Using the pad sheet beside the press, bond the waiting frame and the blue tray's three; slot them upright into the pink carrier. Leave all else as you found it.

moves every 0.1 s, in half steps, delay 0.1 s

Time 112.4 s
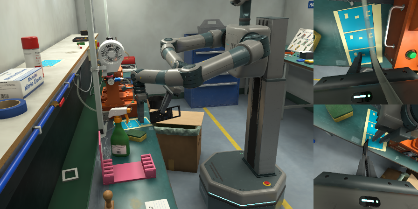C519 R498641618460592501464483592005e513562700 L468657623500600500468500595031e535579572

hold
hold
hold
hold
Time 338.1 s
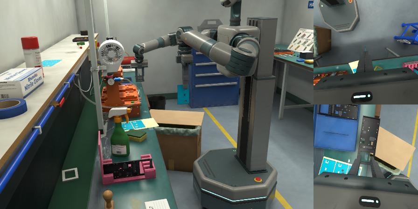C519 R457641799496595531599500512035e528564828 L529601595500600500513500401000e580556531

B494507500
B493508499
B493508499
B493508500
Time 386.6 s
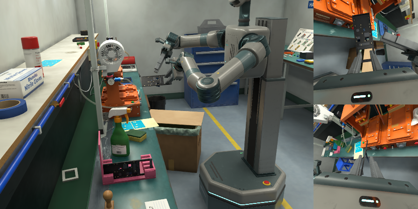C519 R491598690458566438490564576030e534569813 L507611680460561568492423564032e552591554

hold
hold
hold
hold
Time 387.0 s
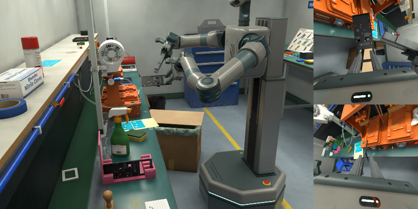C519 R491598690458566438490564576030e534569813 L507611680460561568492423564032e552591554

hold
hold
hold
hold
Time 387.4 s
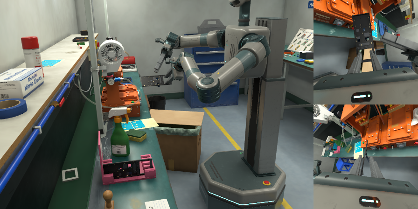C519 R491598690458566438490564576030e534569813 L507611680460561568492423564032e552591554

hold
hold
hold
hold
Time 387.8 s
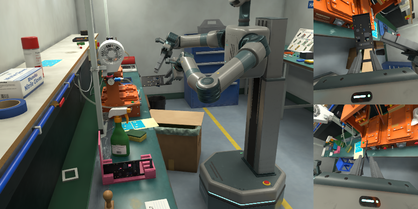C519 R491598690458566438490564576030e534569813 L507611680460561568492423564032e552591554

hold
hold
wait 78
R511484511
R516472527502500500495
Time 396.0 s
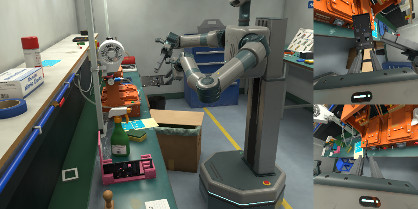C519 R491598690458566438490564576030e534569813 L507611680460561568492423564032e552591554

R500472552510500501500
R475488572522500503490 L502498500498500500500
R437514582532500504500e509468511 L496502496488500499500
R410536586542500505494e494474496 L487506493476500498500
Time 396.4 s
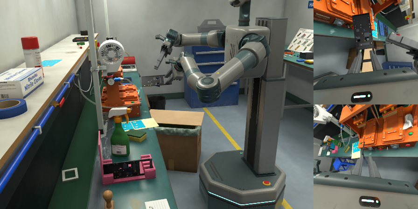C519 R490595698457570443490559580020e537566817 L507611680460562568492424564032e552591554

R394552587547500507500e483482483 L479508491466500498500
R386556588549500507495e474490474 L475510490458500497500
R384558588551502507500e468490468 L473512488454500497500
R384556588551502507500 L473510486452500497500
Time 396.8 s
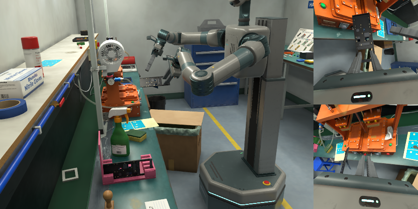C519 R473603712455581461488537592008e536562816 L504613679461573556491437577032e546584559

R388556586551502507500 L473510484452500495500
R391550582547500507491 L473508484452498495500
R410542568541500507500 L471506484452498497500e447430578
R431530553530500506500 L467508482452500497500e451428581
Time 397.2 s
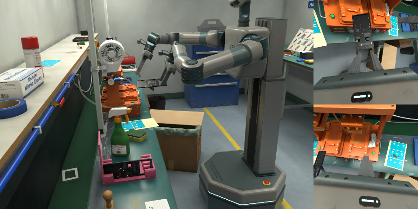C519 R455612725453587483487512598000e531561810 L499615677463586534489459591035e536573570

R458518533520500505500 L461506481452500497500e457436579
L454508479452500497500
L445508480456500497500
L437510480462498497500
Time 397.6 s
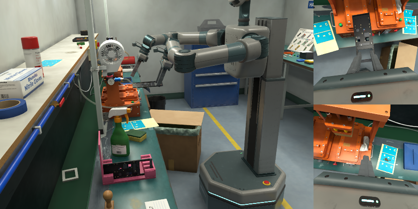C519 R448615731451587493487501599000e528561807 L492617674464593510489485598035e529563582

L429510481472498500500
L427512483
L425512485492500501500
L425512485
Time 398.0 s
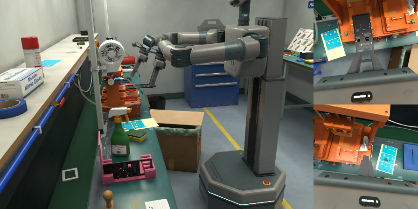C519 R447616731451587493487500599000e528561807 L480619672466594496488500599035e525559592

L425510487
L425510489e495506518
L431510491e495504518
L441508490e495504518
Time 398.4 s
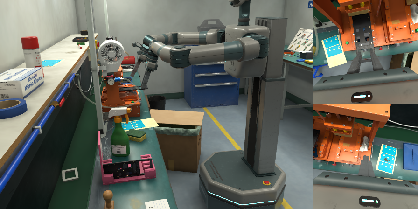C519 R448615731451587493487500599000e528561807 L468621670466594495488501599035e524560594

L463504492e497504512
L482500495e498500506
Le498504506
hold
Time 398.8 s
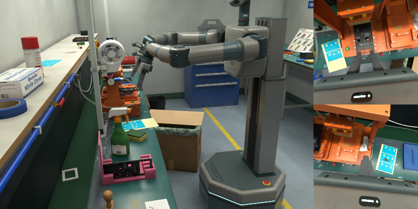C519 R448616731451587493487500599000e528561807 L462622669466594495488501599035e524560596

R502496498
hold
hold
hold
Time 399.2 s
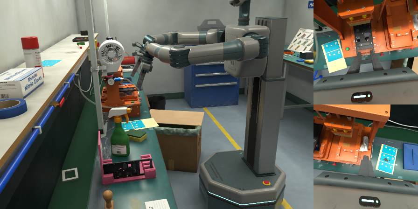C519 R448615731451587493487500599000e528560807 L462622669466594495488501599035e524560596

hold
R502496496 L504498498
hold
hold
hold
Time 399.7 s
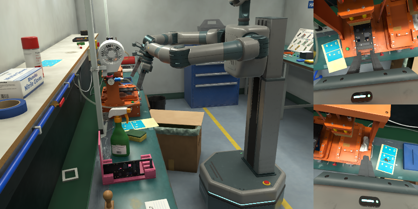C519 R447615731451587493487500599000e528560806 L462622669466594495488501599035e524560596

hold
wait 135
L490500497
L478502495502498498500
L466504494504498498500
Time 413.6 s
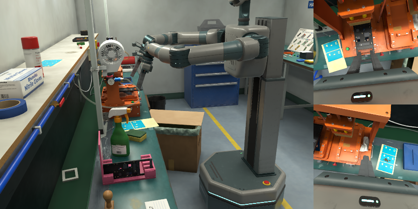C519 R447615731451587493487500599000e528560806 L462622669466594495488501599035e524560596

L459506493504498498500
L459506493504498498500
L463506492
L472508494502498498500
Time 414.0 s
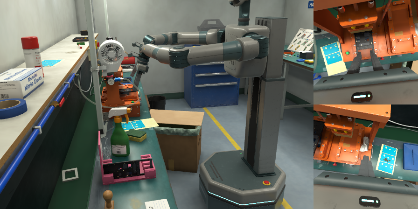C519 R447615731451587493487500599000e528560806 L455624668467594496487499599035e523561599

L480508495502500498500
L488506497
hold
hold
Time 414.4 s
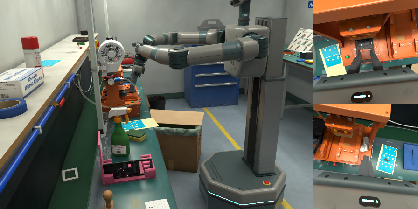C519 R447615731451587493487500599000e528560806 L451625668469595497487499599035e523562601

hold
hold
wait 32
L500502498
L500506498502500498500
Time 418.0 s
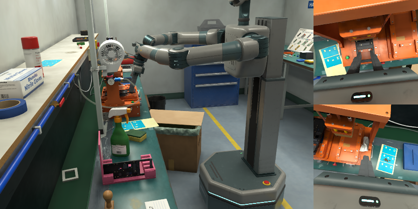C519 R447615731451587493487500599000e528560806 L451625668469595497487499599035e523562601

L496506498
L496504498
L494500498
L494498498
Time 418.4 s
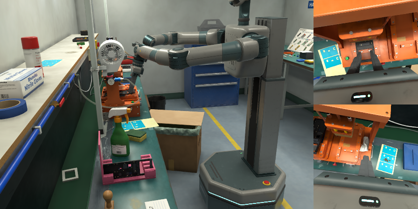C519 R447615731451587493487500599000e528560806 L450627667470595498487498599035e523563602

L496498498
hold
L498500496500500502500
R502500498 L498502496
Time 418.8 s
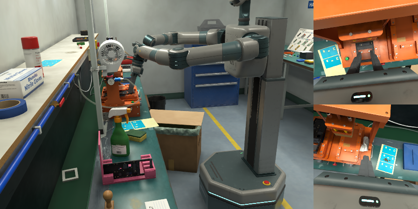C519 R448615731451587493487500599000e528560806 L449627668470595498487498599035e523563602

L498504496500500504500
L498504496
L498504496
hold
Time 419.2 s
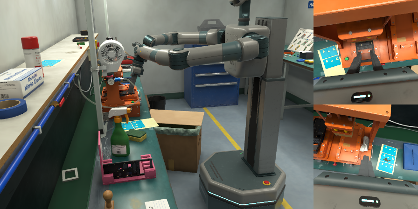C519 R448615731451587493487500599000e528561806 L449627668469595498486498599035e523564602

hold
hold
L498502496500500502495
hold
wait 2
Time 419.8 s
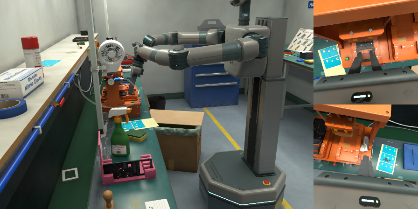C519 R448615731451587493487500599000e527561806 L449627667469595498486498599030e523564602

L500502500500500502497
hold
hold
L500502500
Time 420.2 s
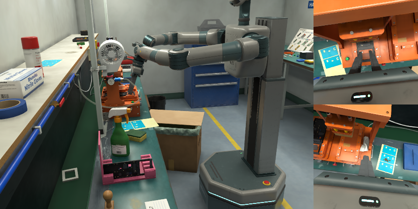C519 R448615731451587493487500599000e527561806 L449627667469595497486498599027e523564602

L500502500502502500500
L500502500502502500495
hold
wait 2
L500502502502502502497
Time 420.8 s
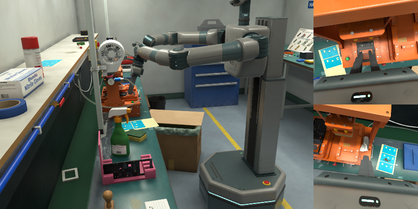C519 R448615731451587493487500599000e528561806 L449627667469595497486498599023e523564602

hold
L500496502
L500486502e496486504
L500472502e496478504
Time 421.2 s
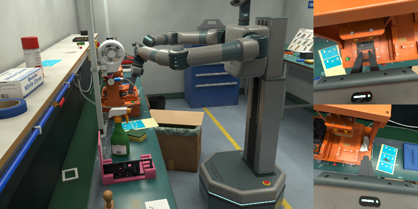C519 R448615731451587493487500599000e528561806 L449627667469595497486498599020e523564601

L502456500500500500500e498476504
L504450498e498474504
L504454498e498480506
L504464498
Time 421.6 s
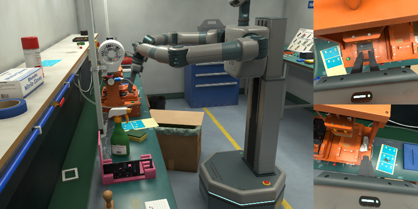C519 R447615731451587493487500599000e528561807 L449622668468595498487498599020e523560601

hold
hold
hold
hold
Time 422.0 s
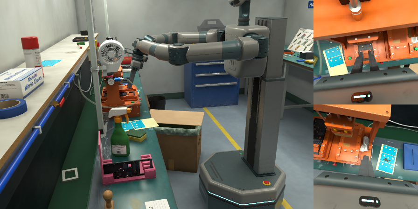C519 R447615731451587493487500599000e528561806 L449618667469595498487498599020e523558601

L505500484500500504496
L510504465499500510489
L518510439497500516500
R500498498 L522514416495500522492
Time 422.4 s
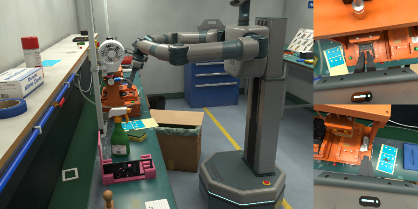C519 R447615731451587493487500599000e528561806 L449618666467594497487498599008e523558599

R492512499500502502500 L527518402494500524500e535518395
R482530499 L527522402494502524500e539520397
R478550499 L521532424495502518500e531524426
R480562497 L515542451497500512500e521526454
